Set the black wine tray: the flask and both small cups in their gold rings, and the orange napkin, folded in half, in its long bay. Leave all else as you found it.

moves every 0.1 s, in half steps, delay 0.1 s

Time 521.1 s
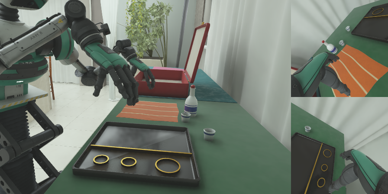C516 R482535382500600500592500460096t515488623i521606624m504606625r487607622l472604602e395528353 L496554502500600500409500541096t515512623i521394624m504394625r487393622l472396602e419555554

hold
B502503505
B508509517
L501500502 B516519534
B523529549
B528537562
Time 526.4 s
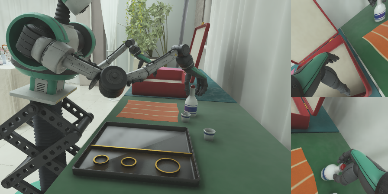C516 R559557489500600500590500544037t515520624i521572626m504573625r488573622l472575609e473537430 L502554581500600500400500501096t515512623i521394624m504394625r487393622l472396602e411555597

Rt500507500i500490500m500490500r500489500l500490500
Rt499496500m500489500r500488500l500488500
Rt500497500i500494500m500495500r500494500l500495500
Ri500496500m500495500r500496500l500495500
Rt500507499i500498499m500501500
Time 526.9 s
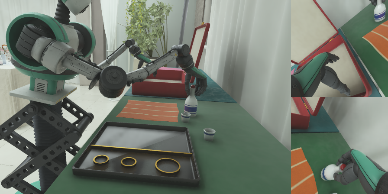C516 R559557489500600500590500544023t515523624i521561626m504562625r488561622l472564609e473537430 L502554581500600500400500501096t515512623i521394624m504394625r487393622l472396602e411555597

Rt501516497i500495498m500498499
Rt502523494i500491496m500497498r500496500l500496500
Ri499489496m500496498
Rt502518495i499486495m500495498r500497500l500497500
Ri499485495r500498500
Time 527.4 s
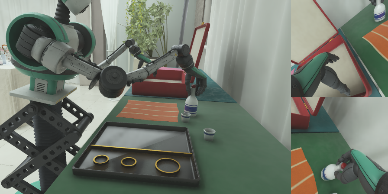C516 R559557489500600500590500544016t515530623i521561625m504560624r488557622l472559610e473537430 L502554581500600500400500501096t515512623i521394624m504394625r487393622l472396602e411555597

hold
Ri499486495
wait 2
R500482497
R497462490
R490444470499498498500
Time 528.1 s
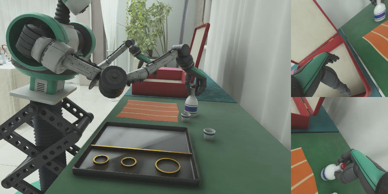C516 R559556489499600500590500544016t515529624i522560625m504560624r488555622l472558609e473537430 L502554581500600500400500501096t515512623i521394624m504394625r487393622l472396602e411555597

R480438445499496498500
R472448419500496500500e493496430
R467464405501496502500e485504419
R466482396501494502500e474514417
R464490394500494500500e466518423
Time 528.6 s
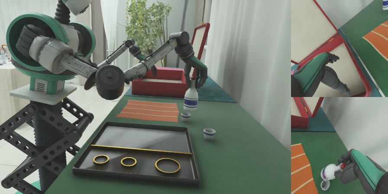C516 R554544474500600500589500546016t515529624i522560625m504560624r488555622l472558609e472535418 L502554581500600500400500501096t515512623i521394624m504394625r487393622l472396602e411555597

R463496393498494501500t503519494
R462496394
R463498393498496501500
R463496393500494500500
R463496393
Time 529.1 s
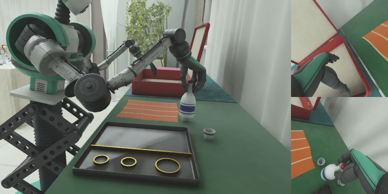C516 R545544448501600500586500550015t515529624i522560625m504560624r488555622l472558609e462540399 L502554581500600500400500501096t515512623i521394624m504394625r487393622l472396602e411555597

R463496393500496500500
R464498394498494501500
R463496396
R463496396500494503500
R462496394
